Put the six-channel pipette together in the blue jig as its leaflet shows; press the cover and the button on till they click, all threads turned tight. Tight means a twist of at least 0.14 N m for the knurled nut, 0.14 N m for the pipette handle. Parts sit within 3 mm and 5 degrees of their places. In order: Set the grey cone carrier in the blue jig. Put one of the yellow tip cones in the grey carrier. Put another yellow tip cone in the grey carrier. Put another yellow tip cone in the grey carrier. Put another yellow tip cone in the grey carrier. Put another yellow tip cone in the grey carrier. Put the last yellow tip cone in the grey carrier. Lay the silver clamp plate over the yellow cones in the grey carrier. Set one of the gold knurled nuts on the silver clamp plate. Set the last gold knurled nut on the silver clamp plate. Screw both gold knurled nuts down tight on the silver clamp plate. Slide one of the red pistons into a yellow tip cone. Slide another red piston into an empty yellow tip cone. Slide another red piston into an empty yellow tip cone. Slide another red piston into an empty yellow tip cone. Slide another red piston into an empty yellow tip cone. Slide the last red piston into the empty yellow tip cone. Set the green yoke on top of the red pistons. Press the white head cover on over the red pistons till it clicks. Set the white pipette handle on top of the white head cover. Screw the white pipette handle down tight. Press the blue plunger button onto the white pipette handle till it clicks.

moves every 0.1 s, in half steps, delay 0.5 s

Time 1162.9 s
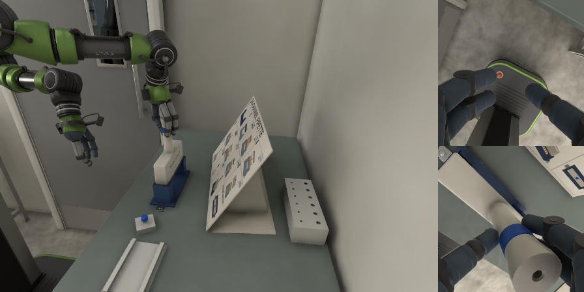C529 R463580420516596477558472423020t500481645i512518647m488519647e387507381 L400604417512599511523508403026t500522645i512479647m488479647e311545466

R499498494501604497500
R497496495502566499500
R498498496500534500500
R496498497
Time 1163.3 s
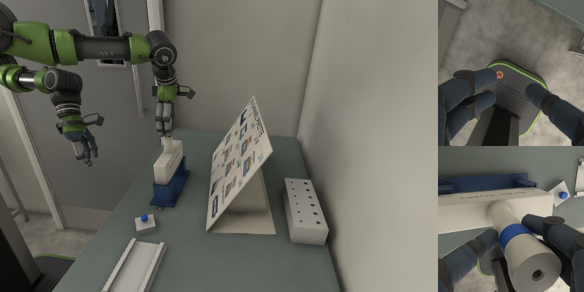C529 R463580421494596472480472406020t500481645i512518647m488519647e387507381 L400604417512599511523508403026t500522645i512479647m488479647e311545466

hold
hold
hold
Rt500505499i500496499m500496499
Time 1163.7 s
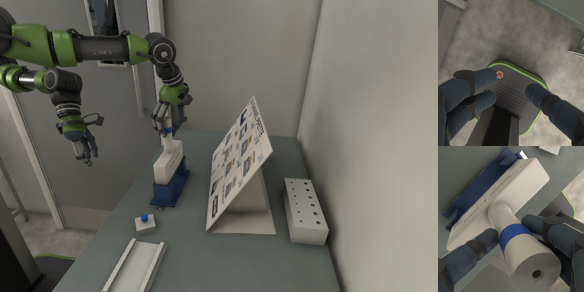C529 R464580420479596482428472436020t500481645i512518647m488519647e386509380 L400604417512599511523508403026t500522645i512479647m488479647e311545466

R496496497500498500500t500501500i500499500m500499500
R496496497500496500500t500499500i500502500m500502500
R495498498500492500500t500497500i500503500m500503500
R496498500500478500500t500497500i500504500m500504500
R496498500500460500500t500495500i500506500m500505500
R495498503500430500500
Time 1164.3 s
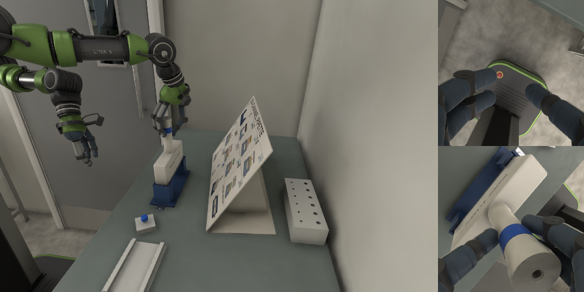C529 R464581420478596483425472440020t500481646i512518647m488519647e386508380 L400604417512599511523508403026t500522645i512479647m488479647e311545466

R493498503500404500500
R493498503500382500500i500501500
R490498502502368499500
R489496501503362501500
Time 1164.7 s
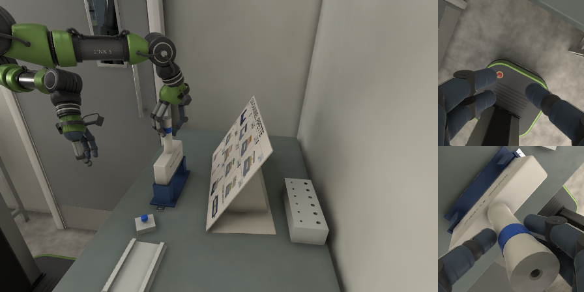C529 R464580420479596482428472437026t500478646i512521647m488521647e386509380 L400604417512599511523508403026t500522645i512479647m488479647e311545466

R488498497503358501500
R489496496501358502500
R490498494500358500500
R492498493500358500500
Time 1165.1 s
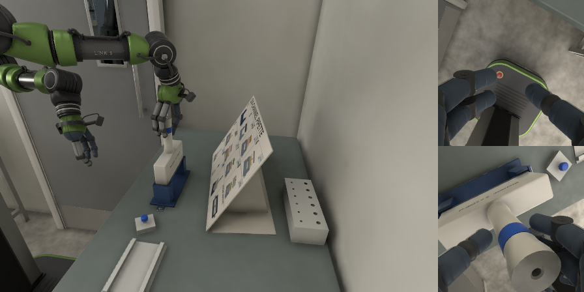C529 R463581420489596473465471411034t500474646i512525647m488525647e386508381 L400604417512599511523508403026t500522645i512479647m488479647e311545466

R491498491500360500500
R493498490501360502500
R493498490501360502500
R496498491501358502500
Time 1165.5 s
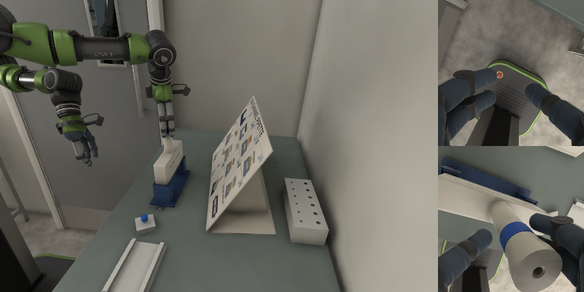C529 R462580420511596474539472412034t500474646i512525647m488525647e387508381 L400604417512599511523508403026t500522645i512479647m488479647e311545466

R498498490500358500500
R498498490498358501500
R500498491498358501500
R501498493498358501500
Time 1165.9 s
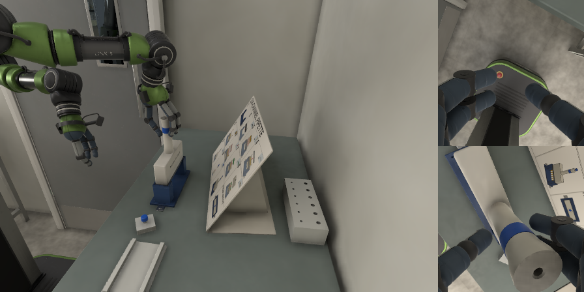C529 R462580420527596490590471468034t500474646i512525647m488525647e387508381 L400604417512599511523508403026t500522645i512479647m488479647e311545466

R504496494500358500500
R504498494500358500500
R505498496500358500500
R504498498499358498500
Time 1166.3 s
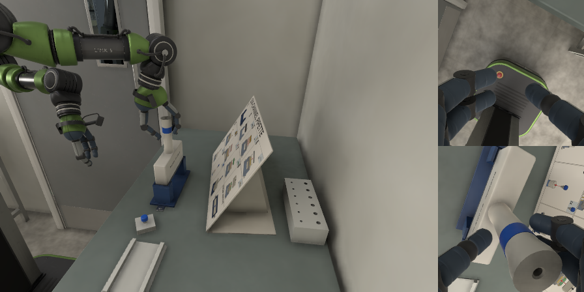C529 R462580419525596513586471543034t500474646i512525647m488525647e387508381 L400604417512599511523508403026t500522645i512479647m488479647e311545466

R503498501499362498500
R501498502499376498500
R501498502499398498500
R498498501499434498500
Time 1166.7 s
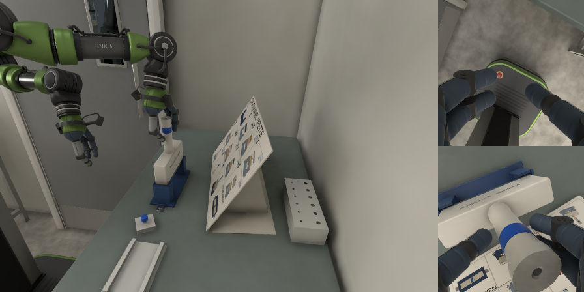C529 R463580418508596527528472592034t500474646i512525647m488525647e387507381 L400604417512599511523508403026t500522645i512479647m488479647e311545466

hold
hold
R497498499500498500500
hold
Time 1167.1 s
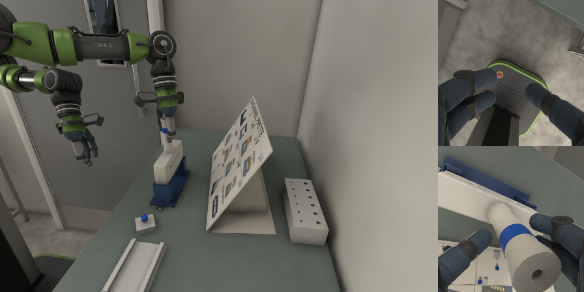C529 R464580419487596525455472585034t500474646i512525647m488525647e387508381 L400604417512599511523508403026t500522645i512479647m488479647e311545466

hold
hold
R496496497500502500500t500506500i500494500m500494500
R496496497500504500500
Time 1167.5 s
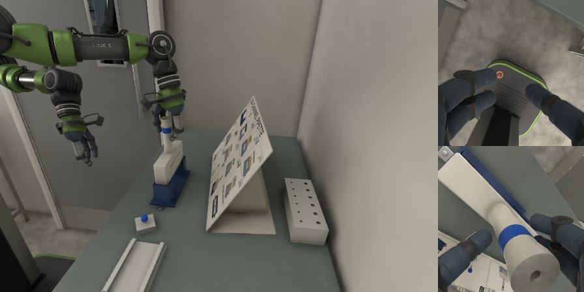C529 R464580419481596520433472568034t500474646i512525647m488525647e386508381 L400604417512599511523508403026t500522645i512479647m488479647e311545466

R496496497500508500500t500506500i500494500m500494500
R496498497500512500500t500506500i500494500m500494500
R496498497500526500500t500501500i500494500m500494500
R496498495500542500500t500501499i500497499m500499499
